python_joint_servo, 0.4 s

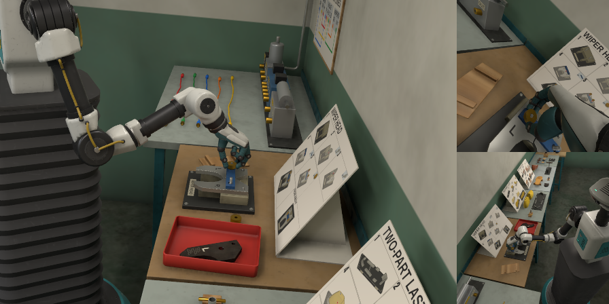R joints 8 13 108 5 -79 15, 478 -313 78, 0 1 -100, 98 -20 0, 19, tips 11 30 124, 25 64 125, 6 64 125, -10 43 56, -22 42 51. Torso joints 435. Base. Camera -197 -1526 764, 43 80 -42, 89 -44 9
arm.servo_j([0.145, 0.235, 1.877, 0.093, -1.385, 0.253])
arm.gripper.move(0.019)
arm.move_thumb(0.011, 0.030, 0.124)
arm.move_index(0.025, 0.064, 0.125)
arm.move_middle(0.006, 0.064, 0.125)
arm.move_ring(-0.010, 0.043, 0.056)
arm.move_little(-0.022, 0.042, 0.051)
torso.move(0.435)
base.move(0.000, 0.000, 0.000)

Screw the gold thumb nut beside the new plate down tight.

arm.servo_j([0.277, -0.014, 1.660, -0.553, -1.560, 0.920])
arm.gripper.move(0.004)
arm.move_thumb(0.020, 0.059, 0.112)
arm.move_index(0.022, 0.049, 0.120)
arm.move_middle(0.005, 0.051, 0.120)
arm.move_little(-0.021, 0.041, 0.052)
